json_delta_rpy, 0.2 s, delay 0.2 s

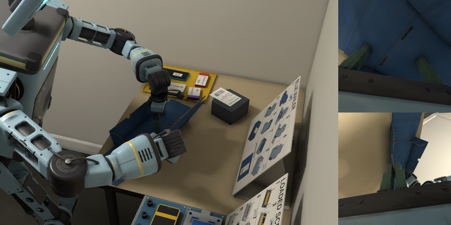R 499 -160 145, -33 59 -74, -85 16 50, 6. L 485 146 15, 0 0 -100, -12 -99 0, 105. Base. Camera 623 -1145 1131, -6 77 -64, 100 7 0

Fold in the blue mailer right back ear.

{"right": {"position": {"x": 0.7, "y": -0.8, "z": -2.1}, "rotation": {"roll": 1.3, "pitch": 0.2, "yaw": 1.1}, "grip": 0.07}, "left": {"position": {"x": -1.2, "y": -0.3, "z": -5.7}}}
